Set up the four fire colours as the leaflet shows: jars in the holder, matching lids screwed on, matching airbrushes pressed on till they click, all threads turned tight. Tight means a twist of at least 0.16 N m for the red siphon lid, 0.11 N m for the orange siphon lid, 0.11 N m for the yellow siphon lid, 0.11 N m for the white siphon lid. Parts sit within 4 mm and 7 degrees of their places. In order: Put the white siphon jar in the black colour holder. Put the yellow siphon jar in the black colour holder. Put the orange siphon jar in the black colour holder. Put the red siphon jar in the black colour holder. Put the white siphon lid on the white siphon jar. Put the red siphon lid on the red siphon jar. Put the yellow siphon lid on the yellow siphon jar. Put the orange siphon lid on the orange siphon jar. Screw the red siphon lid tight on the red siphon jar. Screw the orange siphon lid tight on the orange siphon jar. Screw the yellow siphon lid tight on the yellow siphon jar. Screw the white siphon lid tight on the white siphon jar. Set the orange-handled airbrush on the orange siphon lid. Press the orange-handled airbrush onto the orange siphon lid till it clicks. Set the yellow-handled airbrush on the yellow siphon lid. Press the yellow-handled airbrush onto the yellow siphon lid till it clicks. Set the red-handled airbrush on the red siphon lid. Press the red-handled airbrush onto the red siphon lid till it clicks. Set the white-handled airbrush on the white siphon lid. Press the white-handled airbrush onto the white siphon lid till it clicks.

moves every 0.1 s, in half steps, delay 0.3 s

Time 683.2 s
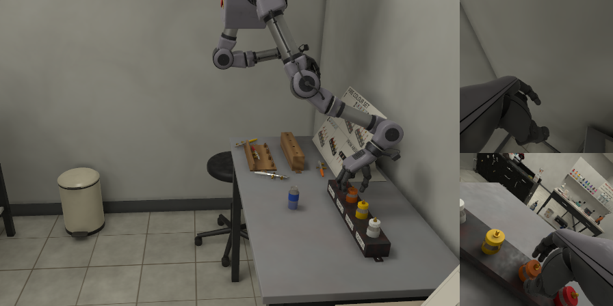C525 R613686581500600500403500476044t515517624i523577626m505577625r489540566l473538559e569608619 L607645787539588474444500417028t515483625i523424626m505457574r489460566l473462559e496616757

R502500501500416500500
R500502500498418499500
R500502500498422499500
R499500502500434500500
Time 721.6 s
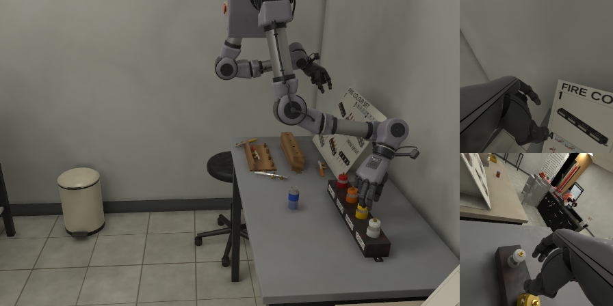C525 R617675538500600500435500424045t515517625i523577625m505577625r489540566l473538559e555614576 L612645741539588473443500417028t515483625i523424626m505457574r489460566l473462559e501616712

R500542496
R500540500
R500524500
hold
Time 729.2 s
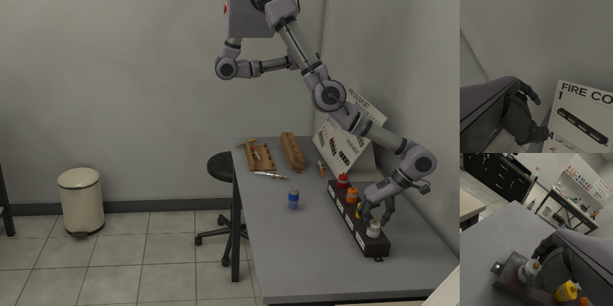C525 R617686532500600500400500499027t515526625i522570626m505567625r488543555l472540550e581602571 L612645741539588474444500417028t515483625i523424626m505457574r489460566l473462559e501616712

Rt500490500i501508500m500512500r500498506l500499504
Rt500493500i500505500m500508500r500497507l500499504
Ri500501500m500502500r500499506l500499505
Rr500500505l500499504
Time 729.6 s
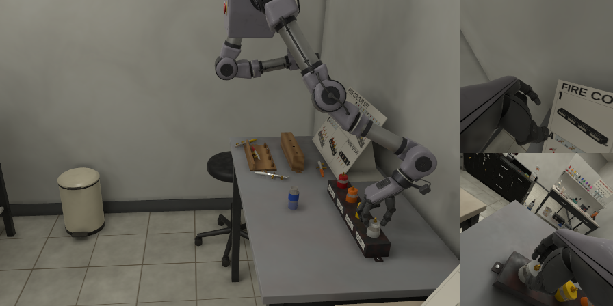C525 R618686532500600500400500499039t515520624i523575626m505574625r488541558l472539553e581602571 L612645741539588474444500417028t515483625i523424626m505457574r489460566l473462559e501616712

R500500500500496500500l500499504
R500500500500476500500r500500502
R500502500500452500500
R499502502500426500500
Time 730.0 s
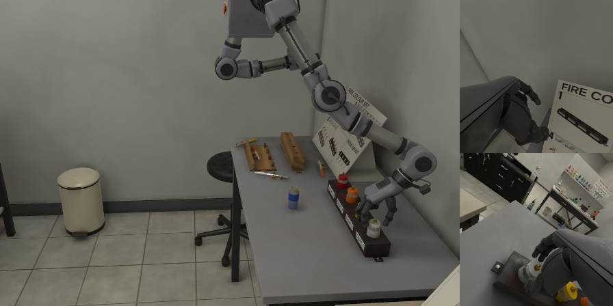C525 R618685531500600500400500498045t515517624i523577626m505576625r489540565l473538558e581602571 L612645741539588474444500417028t515483625i523424626m505457574r489460566l473462559e501616712

R500502500500410500500
R500502500500398500500
R499502502498396499500
R499500502498392499500
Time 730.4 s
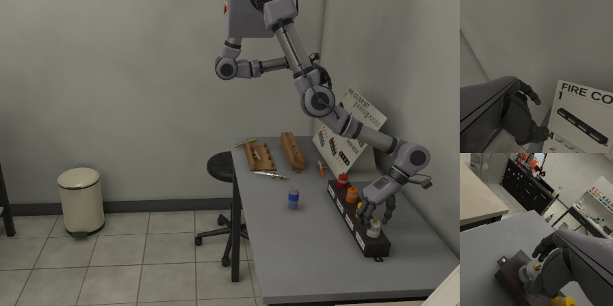C525 R618686531500600500413500451045t515517624i523576626m505576625r489540566l473538559e569609574 L612645741539588474444500417028t515483625i523424626m505457574r489460566l473462559e501616712

R499500502498392499500
R501500498500392500500
R500500500501390498500
R500500500501392498500
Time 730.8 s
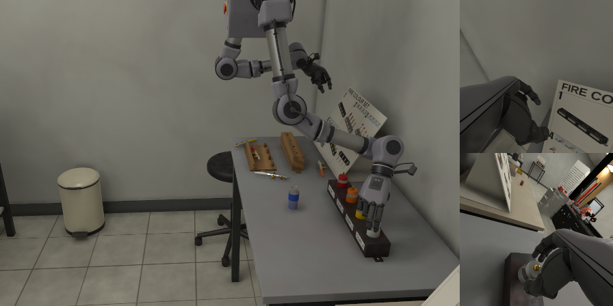C525 R618686532499600500471500404045t515517624i523576626m505576625r489540566l473538559e548615574 L612645741539588473444500417028t515483625i523424626m505457574r489460566l473462559e501616712

R500500500501388498500
R500500500502392496500
R498498499502392496500
R498498499501402498500
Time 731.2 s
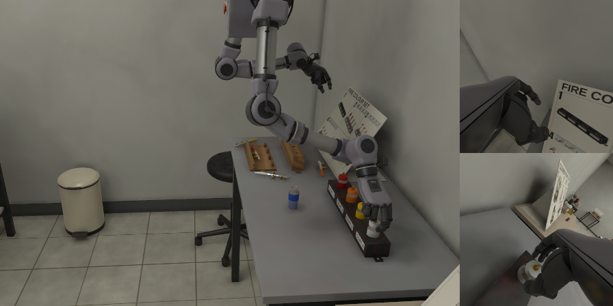C525 R618686532498600500548500412045t515517624i523576626m505576625r489540566l473538559e529611565 L612645741539588473443500418028t515483625i523424626m505457574r489460566l473462559e501616712

R501498498501410498500
R503498499504418497500
R502500496503424499500
R500500496503428499500
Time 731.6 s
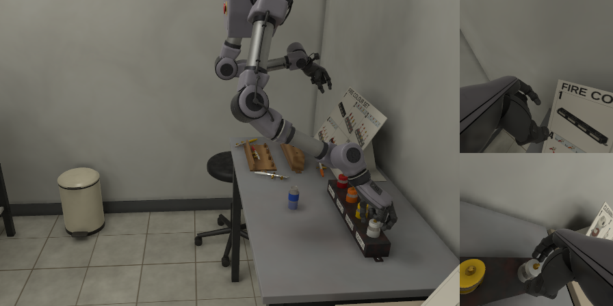C525 R617686532499600499594501466045t515517624i523576626m505576625r489540566l473538559e522603553 L612645741539588473443500417028t515483625i523424626m505457574r489460566l473462559e501616712

R501498498502430501500
R501496498502428501500
R503496499502430501500
R503498499503426499500
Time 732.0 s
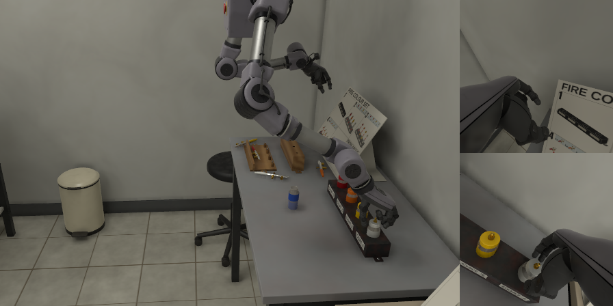C525 R617686532499600499598501520045t515517624i523576626m505576625r489540566l473538559e527595542 L612645741539588473444500417028t515483625i523424626m505457574r489460566l473462559e501616712

R503498499502412501500
R503496499502400501500
R504496500504398502500
R502498501504404502500
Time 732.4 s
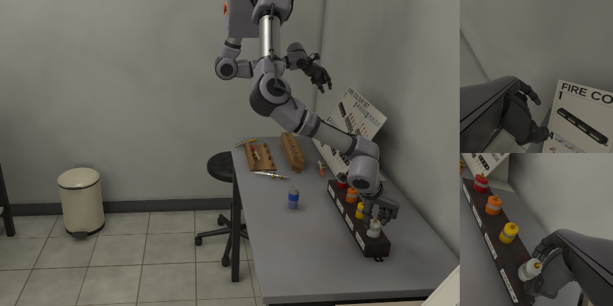C525 R617686532500600498572501569045t515517624i523576626m505576625r489540566l473538559e539593539 L612645741539588474444500417028t515483625i523424626m505457574r489460566l473462559e501616712

R501498503504418502500
R499498502501440503500
R500498500500470504500
R500498500
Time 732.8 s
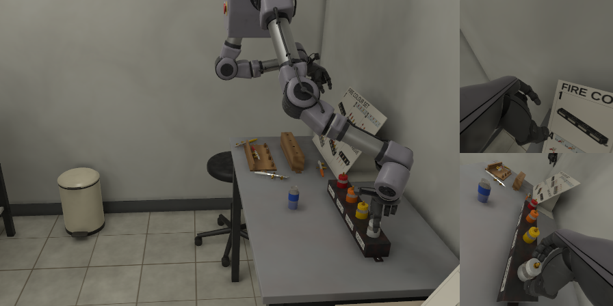C525 R617686532502600500512500599045t515517624i523576626m505576625r489540566l473538559e562596547 L612645741539588474444500417028t515483625i523424626m505457574r489460566l473462559e501616712

R500498500499500502500
Rt500503500i500496500m500498501
R500500500500500500500t500505500i499494499m500496500
Ri499494500m500495500
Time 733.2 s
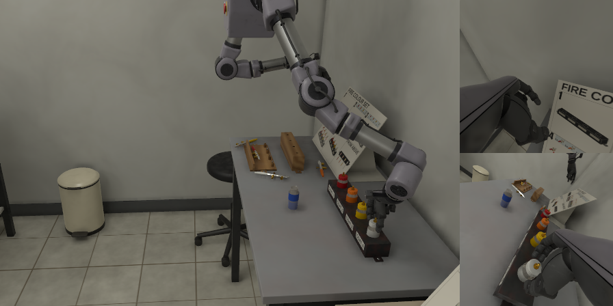C525 R617686532500600500499500600045t515517624i523576626m505576625r489540566l473538559e568596549 L612645741539588474444500417028t515483625i523424626m505457574r489460566l473462559e501616712

Rt500505500i499494500m500495500
Rt500504500m500495500
Rt500504500i499494500m500495500
Rt500504500i499494500m500495500
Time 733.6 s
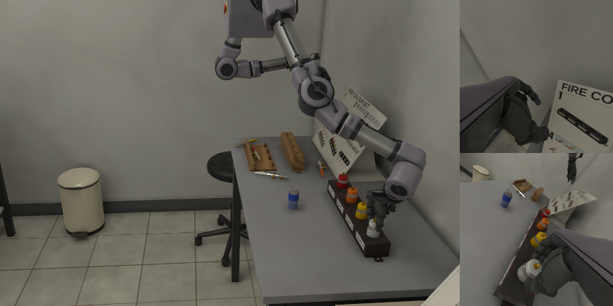C525 R617686532500600500499500600034t515522624i523570626m505571625r489540566l473538559e568596549 L612645741539588474444500417028t515483625i523424626m505457574r489460566l473462559e501616712

Rt500505500i500499500m500495500
Rt501500500m500498500
Rt501510498i499493498m500496498r500500499
Rt502521494i499486496m500491496r500500497l500500498
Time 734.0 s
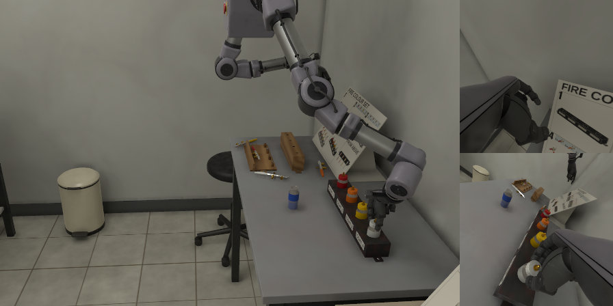C525 R617686532500600500499500600027t514524625i522566626m505566626r489540566l473538559e568596549 L612645741539588474444500417028t515483625i523424626m505457574r489460566l473462559e501616712

Rt502525492i499485495m500489495
Rt502525492i499485496m500489496r500500497l500500497
Rr500500497
Rl500500498
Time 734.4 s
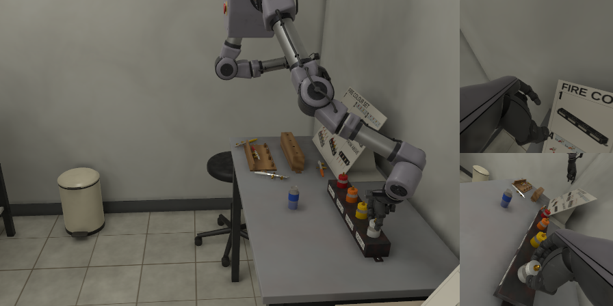C525 R617686532500600500499500600024t514526624i522565626m505565625r489540564l473538558e568596549 L612645741539588474444500417028t515483625i523424626m505457574r489460566l473462559e501616712

Rt503524492i499485495r500500497l500500498
hold
Rr500501497l500501498
hold
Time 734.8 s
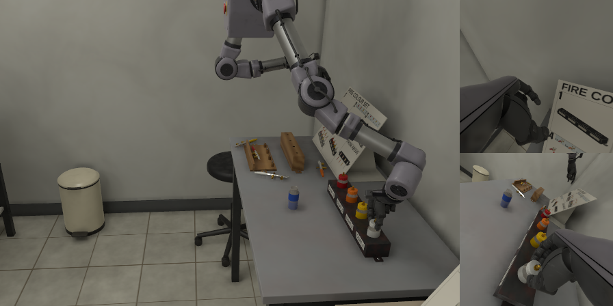C525 R617686532500600500499500600024t514526624i522565626m505565625r489540560l473538555e568596549 L612645741539588474444500417028t515483625i523424626m505457574r489460566l473462559e501616712

R501500498t504524492r500501498l500501498
hold
Rr500501499l500501498
R501498498
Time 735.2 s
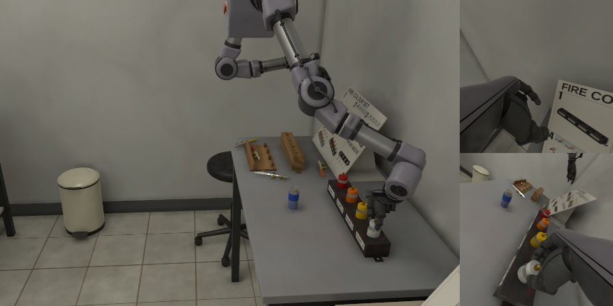C525 R617686532500600500499500600024t514526624i522565626m505565625r488541557l473539553e568596549 L612645741539588474444500417028t515483625i523424626m505457574r489460566l473462559e501616712

hold
hold
R501504489
R501506482500504500500
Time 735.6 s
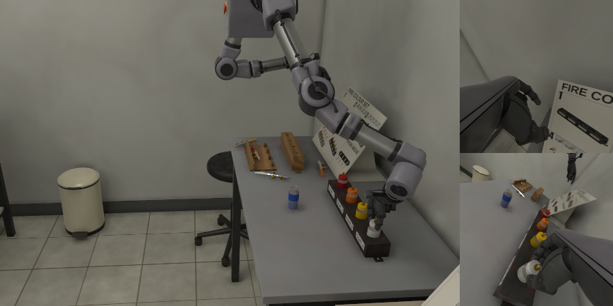C525 R617686532500600500499500600024t515527624i522565626m505565625r488542557l472540551e568596549 L612645741539588474444500417028t515483625i523424626m505457574r489460566l473462559e501616712

R500504484498524499500t503524492i499483494m500487495r500501499l500501500
R498504487497546501500t502525491i498479493m500484493
R494504490497570501500t502528490i498476492m500482493
R494504490497588501500t503529489m500482492
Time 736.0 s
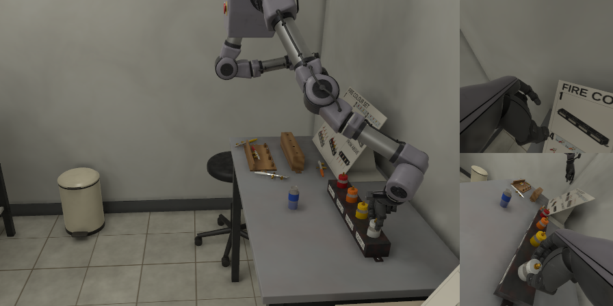C525 R618686531500600501505499600023t516529624i522568626m505566625r488542556l472540551e569595549 L613645741539588474444500417028t515483625i523424626m505457574r489460566l473462559e501616712

R491504491496598498500
R491504491498604499500
R491504491498594499500
R491504491498580499500
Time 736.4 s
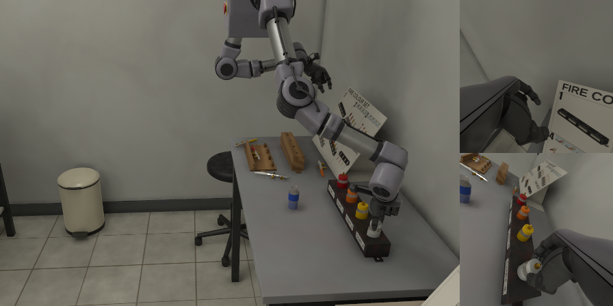C525 R618686531499600500559500580023t516529624i522567626m505566625r488543556l472541551e546593540 L612645741539588473443500418028t515483625i523424626m505457574r489460566l473462559e501616712

R490504493498576499500
R492504493498572499500
R494502494497570501500t500530488
R494502494497568501500
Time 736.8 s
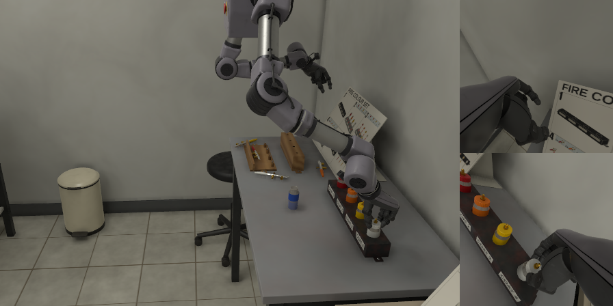C525 R617686531499600501595500531023t517529624i522567626m505565625r488543556l472541551e530592539 L612645741539588473444500417028t515483625i523424626m505457574r489460566l473462559e501616712

R495502497498570499500
R495502497498574499500
R495504497497580501500
R495504497497592501500
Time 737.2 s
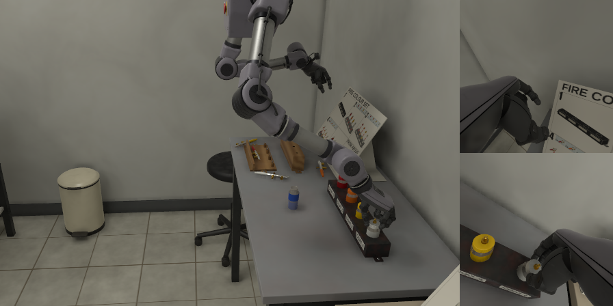C525 R617686531500600501598500482023t515528624i522566626m505565625r488543556l472541551e522599548 L612645741539588474444500417028t515483625i523424626m505457574r489460566l473462559e501616712

R494502499497600501500
R494502499499606502500
R493504501499604502500
R493502501498600504500
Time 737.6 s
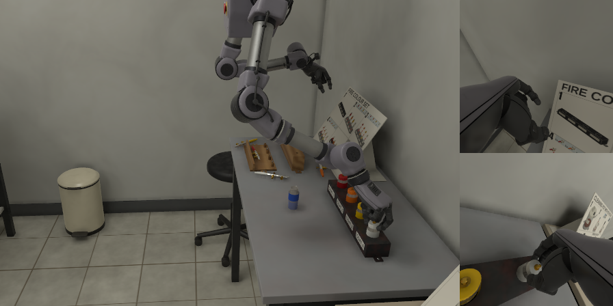C525 R617686531501600501568500426023t514527624i522565626m505565625r488543556l472541551e524608560 L612645741539588474444500417028t515483625i523424626m505457574r489460566l473462559e501616712

R492502502498592504500
R493502501498578504500
R492502502499560502500t506532488
R491504504499548497500
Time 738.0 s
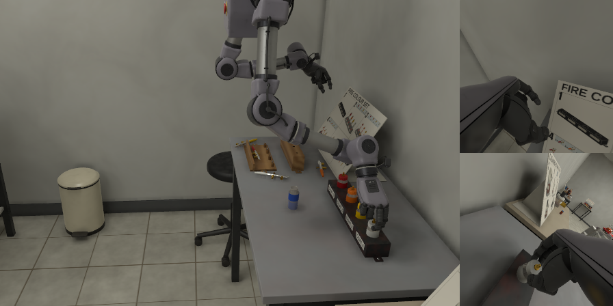C525 R617686532501600500502500400023t512527624i522565626m505565625r488543556l472541551e538614571 L613645741539588474444500417028t515483625i523424626m505457574r489460566l473462559e501616712

R487506507497540494500
R488508509495538493500
R492506511496536495500t505533487i498480492m500485493
R495506509496536498500
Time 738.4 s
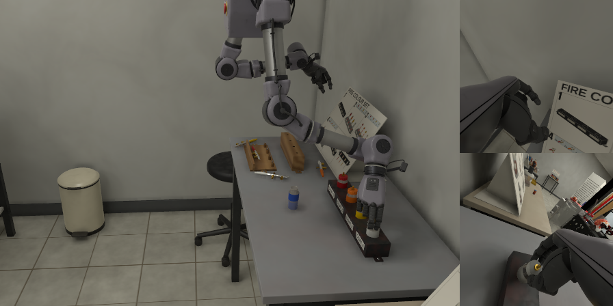C525 R616686532504600498465500406023t514526624i522565626m505564625r488543556l472541551e546615574 L613645741539588474444500417028t515483625i523424626m505457574r489460566l473462559e501616712

R498506508499536502500
R501506510501536503500
R503506511501536503500
R502506513501536503500t509532488i498480493
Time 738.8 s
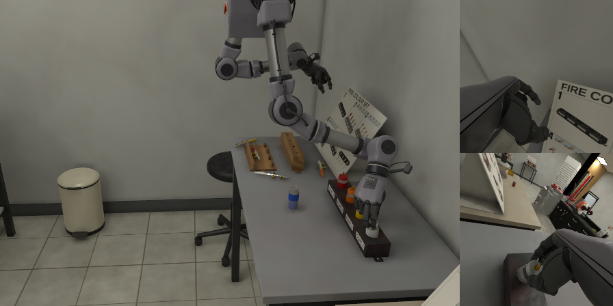C525 R616686533506600493442498419023t512527624i522564625m505565625r488543556l472541551e552615577 L613645740539588473444500417028t515483625i523424626m505457574r489460566l473462559e501616712

R502506513502538501500
R503506511503536499500
R502506513503536499500
R505504512503536499500
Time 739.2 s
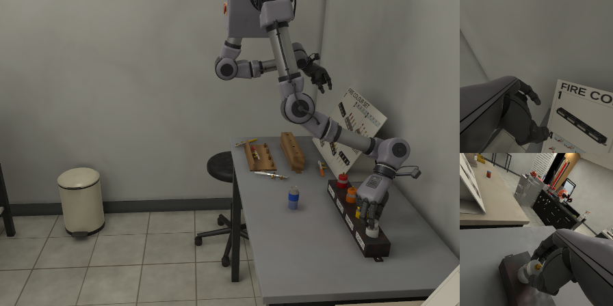C525 R617686533503600491423496437023t511528624i522565626m505566625r488543556l472541551e562613578 L612645740539588473444500417028t515483625i523424626m505457574r489460566l473462559e501616712

R506504510503538499500
R507504508503536499500
R507504508503536499500
R509504509503536499500
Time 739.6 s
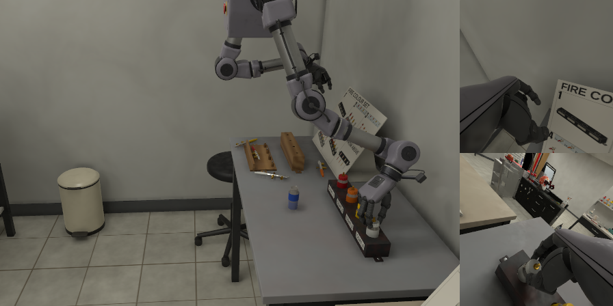C525 R617686533500600491409497459023t516528624i522566626m505565625r488543556l472541551e570610577 L612645740539588473444500417028t515483625i523424626m505457574r489460566l473462559e501616712

R509504509503538499500
R509504509503538499500
R506504506504532497500
R504502500507518495500
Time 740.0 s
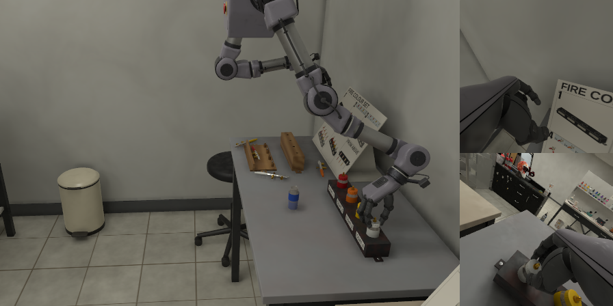C525 R618686533498600491401496484023t516527624i522566626m505565625r488543556l472541551e579606576 L612645740539588473444500417028t515483625i523424626m505457574r489460566l473462559e501616712

R499502493512506495500t502532487i498478491m500485494
R498500487512500495500
R498498487509500496500t501521493i499485495m500490496
Rt501505499i500497500m500498499
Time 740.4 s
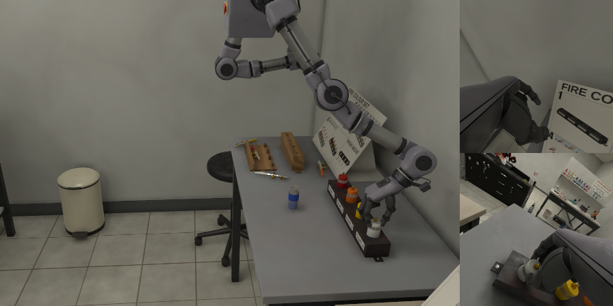C525 R618686533498600496400498498023t517527624i522566626m505564624r488543556l472541551e583602574 L612645741539588473444500417028t515483625i523424626m505457574r489460566l473462559e501616712

Rt501500500i500501501m500501500
R501500498501500498500t501500500i500502500
Rt501500500m500501500
Ri500501500
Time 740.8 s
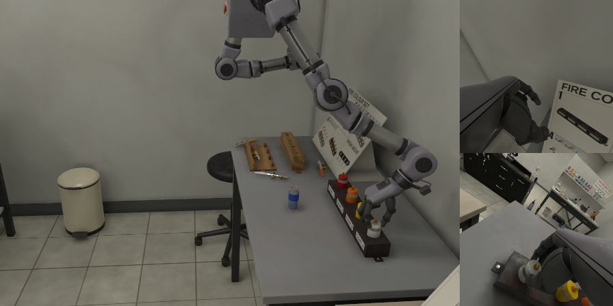C525 R618686532500600500400500498026t516525624i522567626m505565625r488543556l472541551e583602572 L612645741539588474444500417028t515483625i523424626m505457574r489460566l473462559e501616712

Rt501497500i500504500m500503500
Rt499494500i501508500m500508500r500498504l500498503
R500500500t499492500i501509499m500512500r500497506l501498505
Rt498495500i501506499m500508500r500498507l501498506
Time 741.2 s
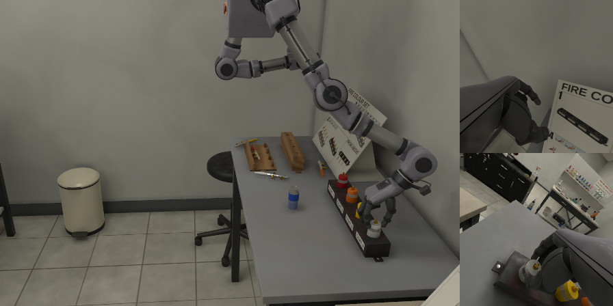C525 R618686531500600500400500499029t517524625i522569626m505567625r488543556l472541551e582602571 L612645741539588474444500417028t515483625i523424626m505457574r489460566l473462559e501616712

Ri500502499m500503500r500499506l500499505
Rm500499500r500500504
R500500500500494500500i500499500r500500503
R500500500500478500500l500500501
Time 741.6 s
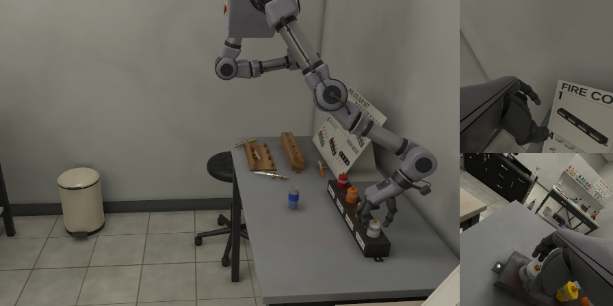C525 R618686531500600500400500499045t516517625i523577625m505577625r489540563l473538557e582602571 L612645741539588474444500417028t515483625i523424626m505457574r489460566l473462559e501616712

R499500502500458500500
R499502502500438500500
R500502500500426500500
R500500500500420500500
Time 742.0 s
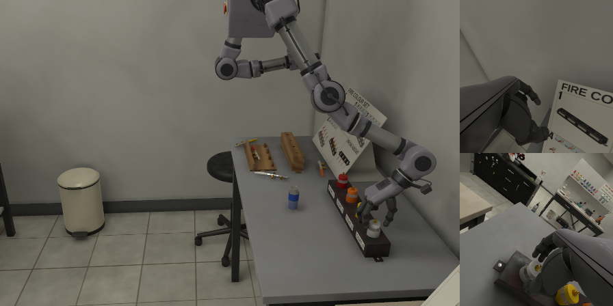C525 R618686531500600500401500483044t515517624i523576625m505576625r489540566l473538559e578604572 L612645741539588473444500417028t515483625i523424626m505457574r489460566l473462559e501616712

R500500500500418500500
R500502500498418499500
R500502500498424499500
R499500502498436499500
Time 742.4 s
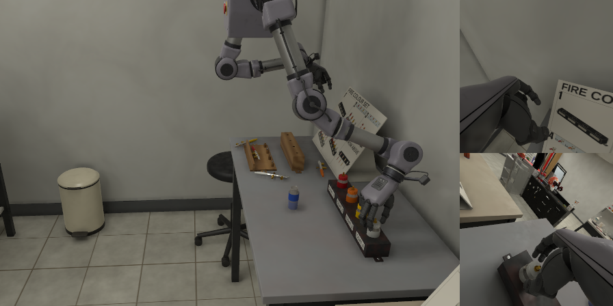C525 R618686531500600501426500433044t515517625i523576625m505576625r489540566l473538559e564612575 L612645741539588473444500417028t515483625i523424626m505457574r489460566l473462559e501616712

R500500500500452500500
R500500500501476498500
hold
hold
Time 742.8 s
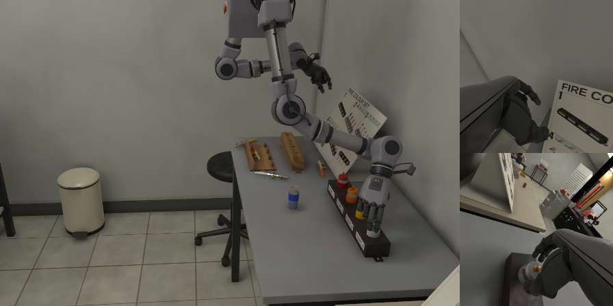C525 R617686531499600500464500407044t515517625i523576625m505576625r489540566l473538559e550615575 L612645741539588473444500417028t515483625i523424626m505457574r489460566l473462559e501616712

Rt500503500i500498500m500498500
Rt500505500i500495500m500495500
Rt500505500
Rt500505500i500495500m500495500
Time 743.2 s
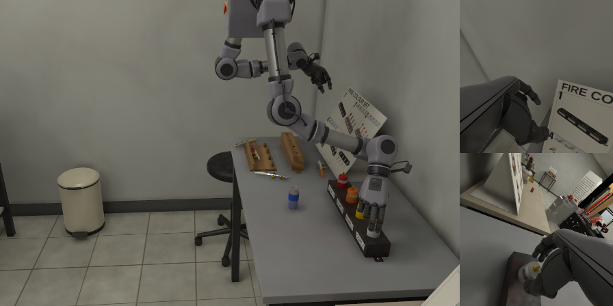C525 R618686531500600500468500405043t515517625i523576625m505576625r489540566l473538559e549615574 L612645741539588474444500417028t515483625i523424626m505457574r489460566l473462559e501616712

Rt500504500i500496500m500495500
Rt500504500i500496500
Rt500505500i500496500m500495500
Rt500505500i500496500m500495500
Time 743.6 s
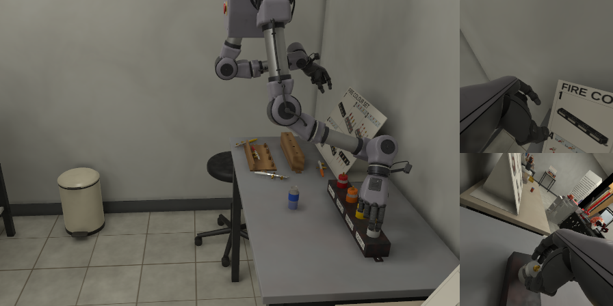C525 R618686531500600500467500405031t515523625i523570625m505569625r489540566l473538559e549615574 L612645741539588474444500417028t515483625i523424626m505457574r489460566l473462559e501616712

Rt500500499i500495500m500501500
Rt500510497i500497499m500497498
Rt502523493i499491497m500491496r500500497l500500498
Rt503530490i499488496m500487495
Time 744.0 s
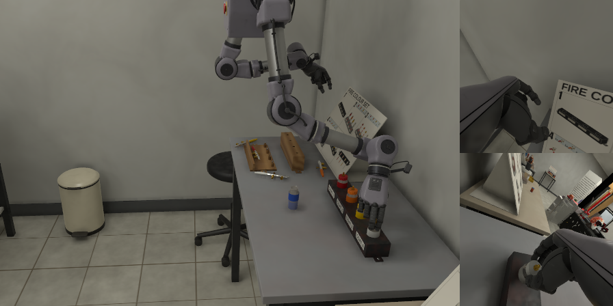C525 R618686531500600500467500405027t515524625i522566626m505566626r489540566l473538559e549615574 L612645741539588474444500417028t515483625i523424626m505457574r489460566l473462559e501616712

Rt503524493i499489497m500489496r500500497l500500497
Rr500500497
Ri499488497m500488496l500500498
Rt502524492i499488496r500500497l500500498
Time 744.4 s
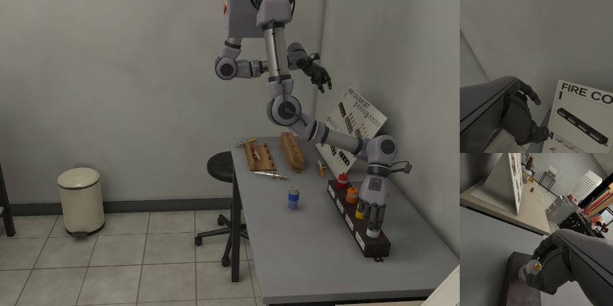C525 R618686531500600500467500405024t515528624i522566625m505567625r489540563l473538557e549615574 L612645741539588474444500417028t515483625i523424626m505457574r489460566l473462559e501616712

hold
Rt503525491i499487496m500487495r500501497l500501498
R496502503496500498500l500501498
R487504511491500491500t503526491i499487496r500501498l500501498
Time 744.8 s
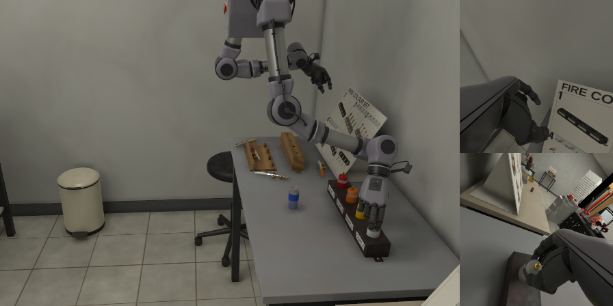C525 R618686531500600500467500405024t515528624i522566625m505566625r489540560l473538555e549615574 L612645741539588474444500417028t515483625i523424626m505457574r489460566l473462559e501616712

R482506517489506487500i499486496r500501498l500501498
R486506513493522492500t503530489i499484495m500485494
R495506509499534497500t503532487m500484493r500501499
R498506508502540501500i499483494l500501499
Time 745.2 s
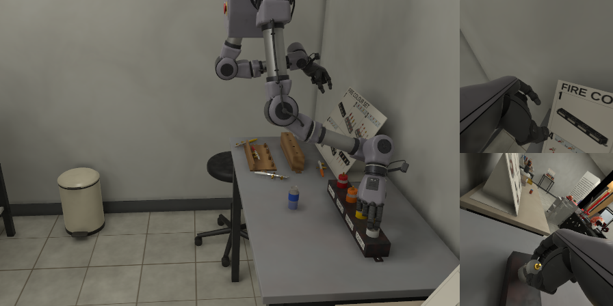C525 R616686533506600495466497406023t515528624i522566625m505566625r488542557l472539552e545616576 L612645741539588473444500417028t515483625i523424626m505457574r489460566l473462559e501616712

R498506508502542501500
R498506508502542501500t506531487
R497506510502542501500
R498506512502542501500t510531488
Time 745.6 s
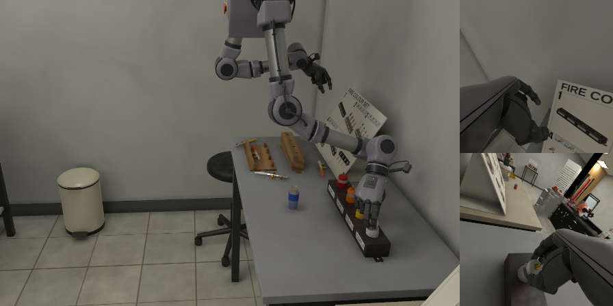C525 R617686533506600492443497418023t512528624i522566625m505567625r488543556l472540551e552615578 L613645740539588473444500417028t515483625i523424626m505457574r489460566l473462559e501616712

R500506513504542502500
R501506510504542502500
R504506509502542501500
R506504510502542501500
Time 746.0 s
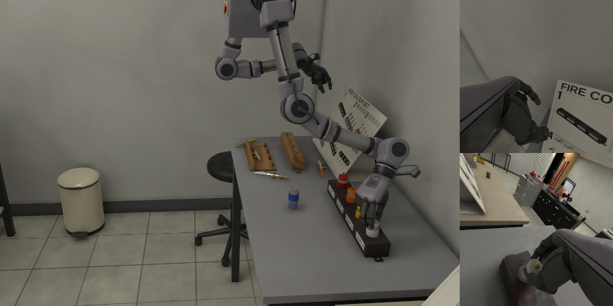C525 R617686533503600491422497438023t516529624i522568625m505567625r488543556l472540551e561613578 L612645740539588473444500417028t515483625i523424626m505457574r489460566l473462559e501616712

R504504509504536500500
R504502502509522500500t505529489i498481494
R503500495512508499500
R501500489513502500500
